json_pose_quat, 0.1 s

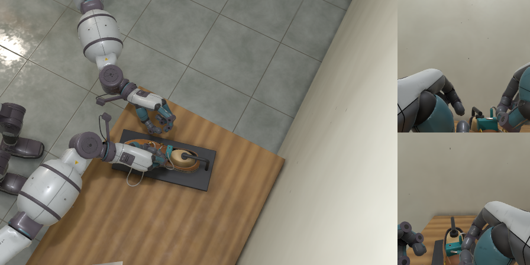R 787 -62 121, 42 46 -78, 87 -46 20, 0, tips 25 48 134, 27 68 136, 9 56 79. L 793 14 121, 59 -61 -53, -74 -15 -65, 3, tips 24 -42 133, 27 -75 135, 9 -55 93. Base. Camera 935 -516 1613, -2 35 -94, 98 19 5
{"right": {"position": [0.787, -0.062, 0.121], "rotation": [0.081, -0.792, -0.515, -0.319], "gripper": 0.000, "thumb": [0.025, 0.048, 0.134], "index": [0.027, 0.068, 0.136], "middle": [0.009, 0.056, 0.079]}, "left": {"position": [0.793, 0.014, 0.121], "rotation": [0.018, -0.582, 0.652, -0.486], "gripper": 0.003, "thumb": [0.024, -0.042, 0.133], "index": [0.027, -0.075, 0.135], "middle": [0.009, -0.055, 0.093]}, "base": [0.000, 0.000, 0.000]}

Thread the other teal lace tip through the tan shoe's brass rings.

{"right": {"position": [0.787, -0.062, 0.115], "rotation": [0.080, -0.792, -0.514, -0.320], "thumb": [0.025, 0.052, 0.132], "index": [0.028, 0.063, 0.133], "middle": [0.009, 0.056, 0.078]}, "left": {"position": [0.797, 0.007, 0.115], "rotation": [0.019, -0.582, 0.650, -0.488], "thumb": [0.024, -0.041, 0.133], "middle": [0.009, -0.055, 0.092]}}
